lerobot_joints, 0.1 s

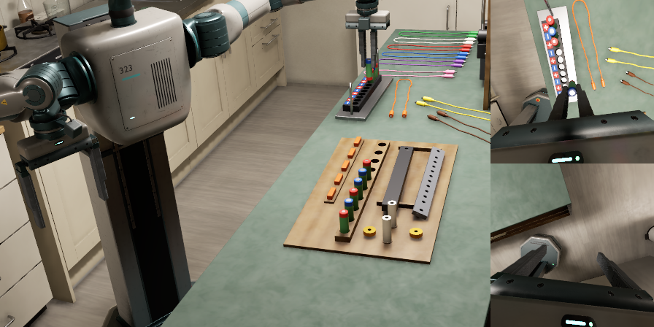R joints 125 70 -107 121 109 -98 51, 456 -392 268, 0 0 -100, 0 -100 0, 128. L joints 94 121 -85 103 -89 98 -81, 184 757 154, 0 -1 -100, 89 45 0, 20. Torso joints 701. Base. Camera 1668 -799 960, -73 50 -47, 61 78 -11
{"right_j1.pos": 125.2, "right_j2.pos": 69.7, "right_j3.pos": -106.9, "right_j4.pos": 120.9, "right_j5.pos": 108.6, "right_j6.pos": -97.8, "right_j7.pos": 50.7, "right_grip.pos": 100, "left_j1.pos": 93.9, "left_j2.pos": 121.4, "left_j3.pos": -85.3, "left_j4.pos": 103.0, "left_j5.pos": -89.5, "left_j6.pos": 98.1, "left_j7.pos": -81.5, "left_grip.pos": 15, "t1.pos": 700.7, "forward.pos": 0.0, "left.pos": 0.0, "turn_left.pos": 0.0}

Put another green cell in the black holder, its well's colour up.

{"right_j1.pos": 125.1, "right_j2.pos": 69.7, "right_j3.pos": -106.9, "right_j4.pos": 120.9, "right_j5.pos": 108.6, "right_j6.pos": -97.9, "right_j7.pos": 50.8, "right_grip.pos": 100, "left_j1.pos": 92.7, "left_j2.pos": 124.0, "left_j3.pos": -85.6, "left_j4.pos": 94.2, "left_j5.pos": -90.8, "left_j6.pos": 96.7, "left_j7.pos": -93.0, "left_grip.pos": 0, "t1.pos": 700.7, "forward.pos": -0.1, "left.pos": 0.0, "turn_left.pos": 0.0}
